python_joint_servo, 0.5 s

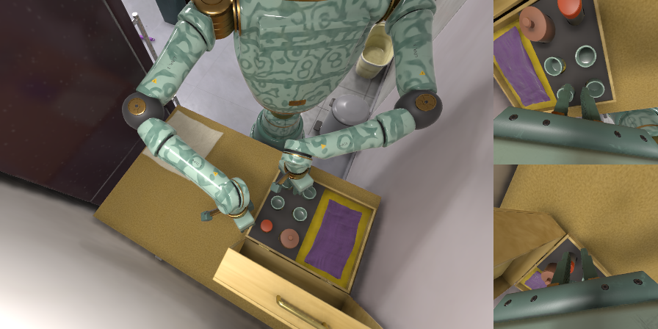R joints 79 43 -96 90 -126 77 -87, 517 -230 131, 14 8 -99, -89 -43 -16, 20. L joints 82 -1 -104 83 98 -94 52, 428 -50 131, 16 7 -98, -89 -42 -17, 20. Torso joints 408. Base. Camera 634 -209 880, -38 1 -93, 10 100 -2
right.servo_j([1.383, 0.750, -1.675, 1.564, -2.205, 1.345, -1.527])
right.gripper.move(0.020)
left.servo_j([1.436, -0.014, -1.822, 1.445, 1.716, -1.639, 0.908])
left.gripper.move(0.020)
torso.move(0.408)
base.move(0.000, 0.000, 0.000)

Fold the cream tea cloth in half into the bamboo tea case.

right.servo_j([1.383, 0.748, -1.676, 1.563, -2.206, 1.347, -1.526])
left.servo_j([1.436, -0.011, -1.822, 1.447, 1.715, -1.638, 0.907])
base.move(-0.006, 0.017, -0.148)
